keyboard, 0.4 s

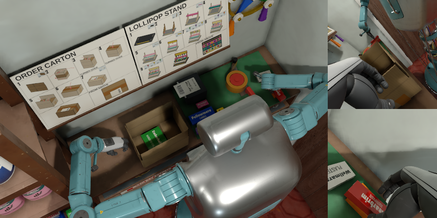R 486 1582 852, 3 100 1, 87 -3 49, 45, tips 15 17 124, 21 77 126, 4 77 126. L -261 1436 490, 6 100 3, -87 7 -48, 24, tips 15 -27 124, 21 -66 125, 4 -66 125. Base. Camera 1648, -5 90 43, 100 5 0

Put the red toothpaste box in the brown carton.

R> f16 s1 x16 thumb 0 5 0 index 0 -8 0 middle 0 -7 0
